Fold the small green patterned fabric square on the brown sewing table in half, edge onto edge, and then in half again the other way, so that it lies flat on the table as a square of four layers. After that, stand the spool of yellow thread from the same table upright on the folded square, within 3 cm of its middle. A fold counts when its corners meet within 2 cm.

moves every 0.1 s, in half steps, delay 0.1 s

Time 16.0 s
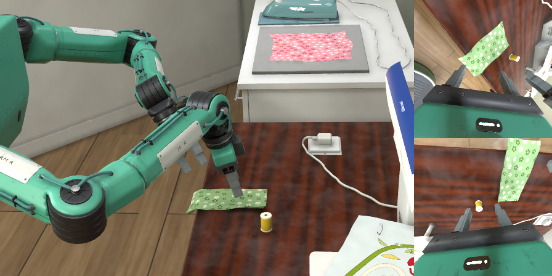C528 R505707587524597509490494599055e429669513 L477718626546580461551440439080e434677739

R541518490497492493500 L458534502477474485500
R538522492498492494500 L462538496477474485500
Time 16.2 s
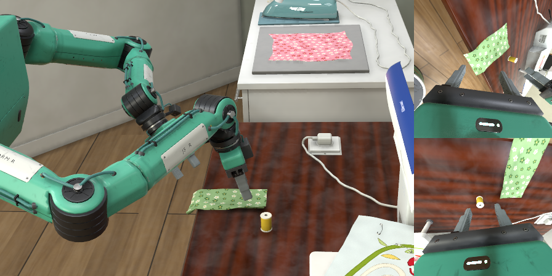C528 R509709585527596508487495599055e430669514 L472721627554574459554433449080e429683741

R535528490498494494500 L468542491477474485500
R531532492497494493500 L477546490477472485500
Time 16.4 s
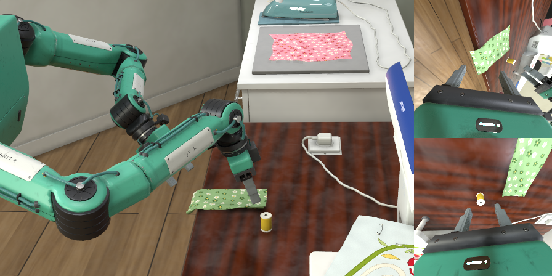C528 R514712585528596508484496599055e430669516 L468725626561567459554426460080e424690742

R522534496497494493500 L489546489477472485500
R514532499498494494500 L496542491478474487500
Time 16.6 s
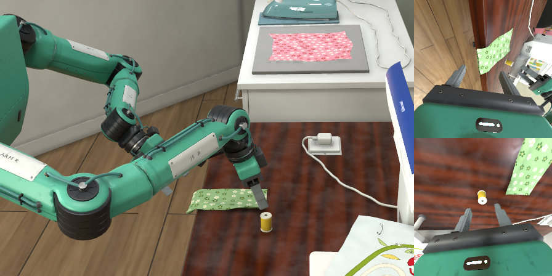C528 R517715584530595508482497598055e431671518 L466730625569561459554420473080e419698740

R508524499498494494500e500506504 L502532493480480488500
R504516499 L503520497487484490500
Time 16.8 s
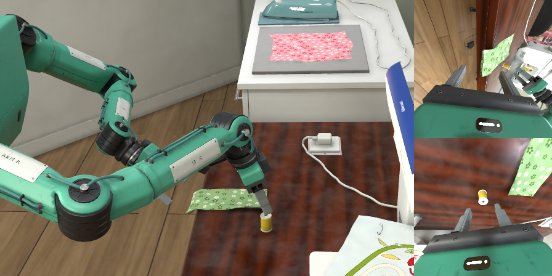C528 R519719584532595508480499598055e431672518 L466735624575554462553416485080e414705738

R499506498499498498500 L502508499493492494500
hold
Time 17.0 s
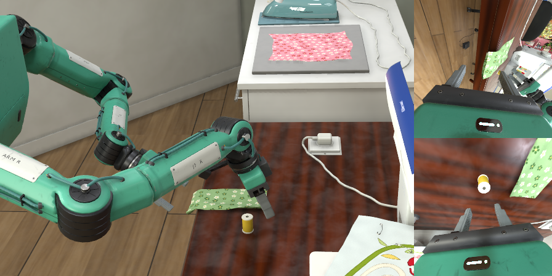C528 R520721584533594508478500598055e431672518 L466737624579549463550414492080e411709737

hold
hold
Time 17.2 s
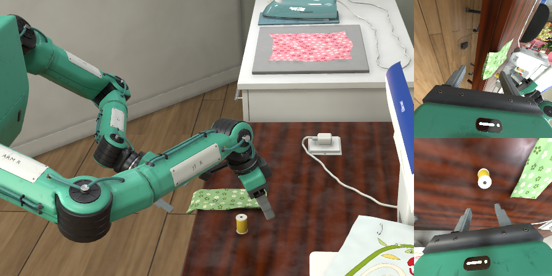C528 R520721584533594508478500597055e431672518 L466738624580548463550413494080e410710737

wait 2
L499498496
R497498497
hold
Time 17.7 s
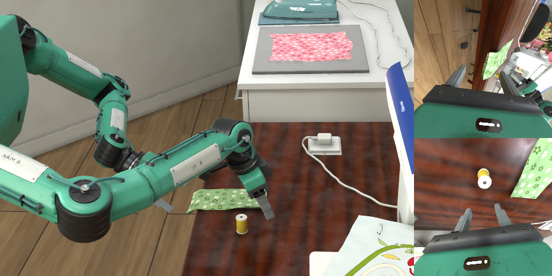C528 R520721584533594508478500597055e431672518 L466738624580548463550413494080e411710736

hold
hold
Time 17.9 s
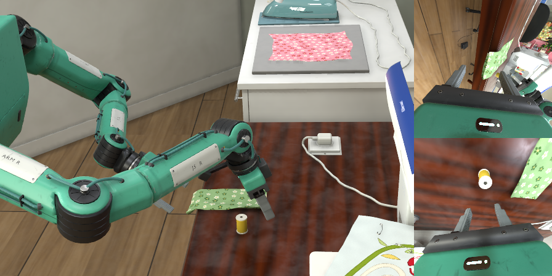C528 R520721583533594508478500597055e430673518 L466738623580548463550413494080e411710736

R488496503 L516498498500498500500
R477496503 L537500496
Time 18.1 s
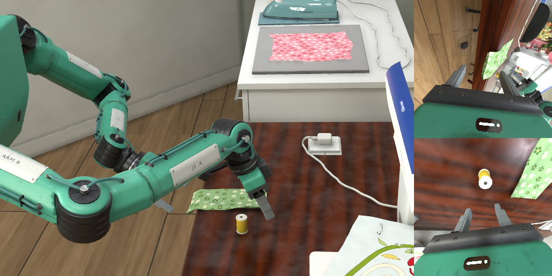C528 R520721583533594508478500597055e430673518 L466738623580548463550413494080e411710736

R466498501 L560500494500498500500e530488484
R458498502 L570500492500498500500e536484482
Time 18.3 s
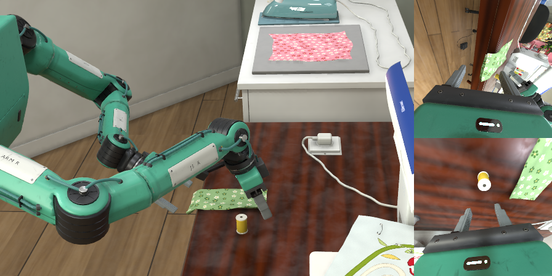C528 R518721584533594508478500598055e430673517 L470738623580548464550413494080e412710735

R457498500 L562498493
R460498501 L539498495
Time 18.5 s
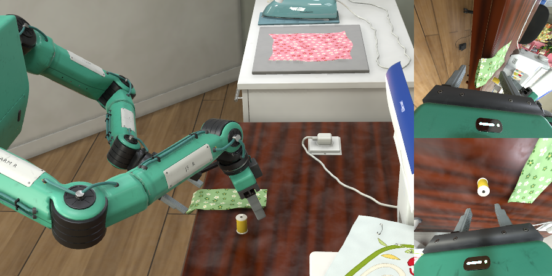C528 R514721584533594508478500598055e428674514 L477738622580549465550414494080e416708733

R470498501 L513496499
R479498502 L496494500500500500480
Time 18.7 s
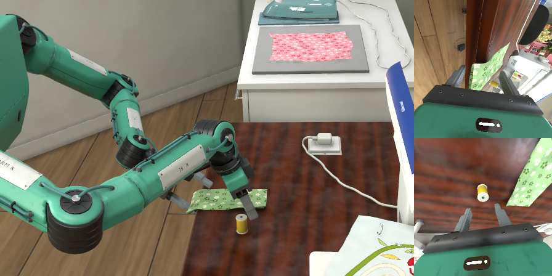C528 R510721584533594508478500598055e427674512 L482738622580549465550414494080e418707732

L487492501
R496498500 L486494501500500500461
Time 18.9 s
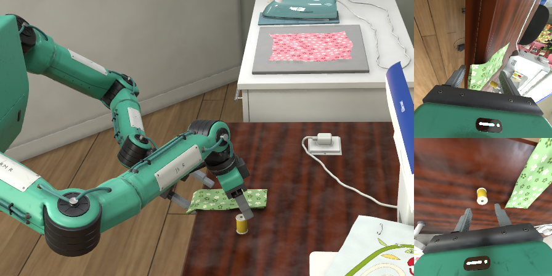C528 R507721584533594508478500598055e426675511 L482738622580549465550414494079e418707732

L486494503
L486494501500500500480
